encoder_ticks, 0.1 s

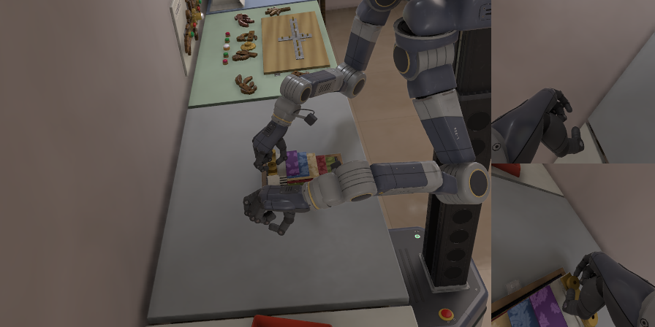R joints -1 22 -46 94 4 -73 18, 442 70 61, 0 0 -100, 85 53 0, 14, tips 17 27 107, 17 67 108, 6 43 74, -10 40 65, -21 39 59. L joints -73 -33 110 104 71 -54 -52, 468 438 192, 53 10 -84, -82 29 -49, 18, tips 17 -24 107, 17 -70 108, 6 -44 74, -10 -40 66, -21 -39 60. Torso joints 620. Base. Camera 390 1211 944, 9 -80 -60, -99 -1 -14
2034,2294,1524,3113,2099,1218,2256,14,17,27,107,17,67,108,6,43,74,-10,40,65,-21,39,59,1212,1676,3303,3230,2851,1429,1459,18,17,-24,107,17,-70,108,6,-44,74,-10,-40,66,-21,-39,60,620,0,0,2048

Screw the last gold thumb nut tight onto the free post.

2035,2296,1525,3111,2108,1218,2250,11,17,28,106,18,65,107,6,43,74,-10,40,66,-21,39,59,1212,1676,3303,3230,2851,1429,1459,18,17,-24,107,17,-69,107,6,-44,74,-10,-40,66,-21,-39,59,620,0,0,2048
